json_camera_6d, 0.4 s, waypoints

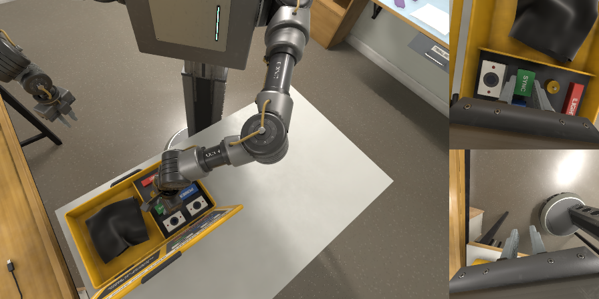R -567 -105 827, -8 47 88, 40 -79 46, 24. L -216 200 793, -32 59 74, -59 -73 33, 33. Camera 875, 9 -47 -88
{"right": {"position": [-0.567, -0.105, 0.827], "rotation": [-0.915, -0.385, 0.122, 0.396, -0.792, 0.464], "gripper": 0.024}, "left": {"position": [-0.216, 0.200, 0.793], "rotation": [-0.740, 0.333, -0.584, -0.592, -0.734, 0.333], "gripper": 0.033}}

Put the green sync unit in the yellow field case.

{"right": {"position": [-0.567, -0.106, 0.827], "rotation": [-0.914, -0.387, 0.123, 0.397, -0.792, 0.464], "gripper": 0.024}, "left": {"position": [-0.216, 0.205, 0.801], "rotation": [-0.745, 0.326, -0.582, -0.586, -0.738, 0.336], "gripper": 0.000}}
